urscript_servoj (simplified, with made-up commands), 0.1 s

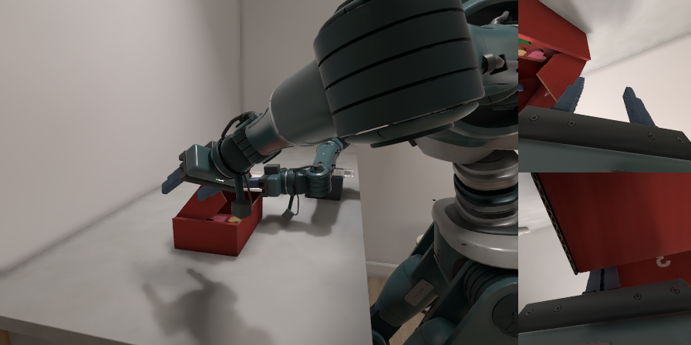R joints 49 29 -97 110 -38 -87 102, 495 -74 98, 99 -2 -10, 2 100 3, 2. L joints 89 65 -110 125 21 -39 47, 510 191 161, 76 -32 -56, 58 73 37, 64. Torso joints 421. Base. Camera 223 740 362, 25 -93 -27, -97 -26 0
right: servoj([0.8483, 0.5034, -1.6845, 1.9115, -0.6710, -1.5209, 1.7846])
right: rq_move(250)
left: servoj([1.5585, 1.1296, -1.9212, 2.1768, 0.3747, -0.6795, 0.8213])
left: rq_move(107)
set_torso([0.421])
set_base([0.000, 0.000, 0.0000])

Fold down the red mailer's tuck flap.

right: servoj([0.8496, 0.5039, -1.6856, 1.9097, -0.6603, -1.5207, 1.7877])
right: rq_move(247)
left: servoj([1.8305, 1.0413, -2.0594, 2.0839, 0.8757, -0.6478, 0.3875])
